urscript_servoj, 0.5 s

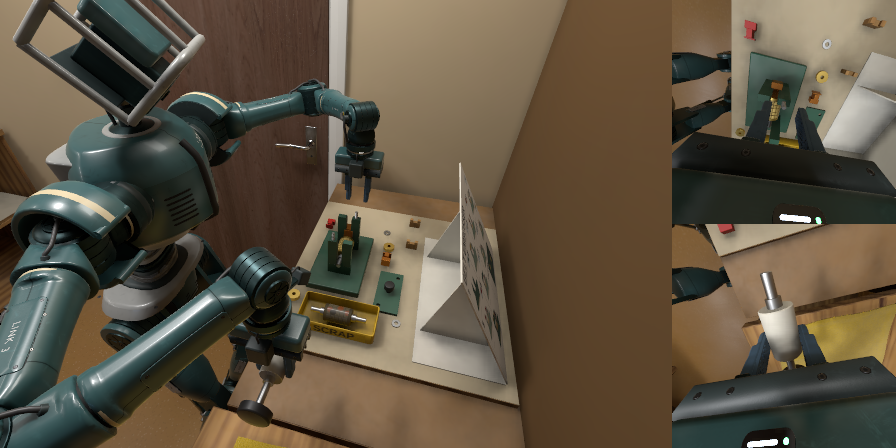R joints 87 68 -78 122 -85 99 -30, 374 -280 176, 0 0 -100, 100 -10 0, 39. L joints 94 45 -81 104 -84 100 -35, 449 188 207, 1 0 -100, 100 -9 1, 34. Torso joints 442. Base. Camera 512 -564 715, -12 77 -63, 99 17 2
servoj([1.5253, 1.1826, -1.3528, 2.1231, -1.4885, 1.7294, -0.5290]) # right
rq_move(164) # right
servoj([1.6464, 0.7799, -1.4198, 1.8122, -1.4729, 1.7508, -0.6194]) # left
rq_move(176) # left
set_torso([0.442])
set_base([0.000, 0.000, 0.0000])

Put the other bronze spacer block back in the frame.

servoj([1.5272, 1.1815, -1.3518, 2.1235, -1.4872, 1.7318, -0.5273]) # right
rq_move(183) # right
servoj([1.5391, 0.5087, -1.4923, 1.4054, -1.6109, 1.6268, -0.7710]) # left
